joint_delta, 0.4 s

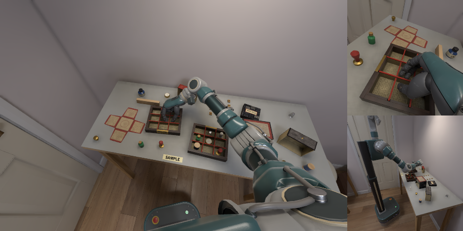R joints 36 25 -34 67 82 -80 -48, 530 -80 25, -34 19 -92, 38 92 5, 15, tips 16 32 125, 24 62 125, 7 62 125, -10 41 64, -22 39 58. Torso joints 778. Base. Camera 124 -18 667, 55 -11 -83, -20 -98 0

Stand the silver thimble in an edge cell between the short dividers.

R501504502510501495508501t499499500i499500500m500500500r500499502l501500501 B500500500
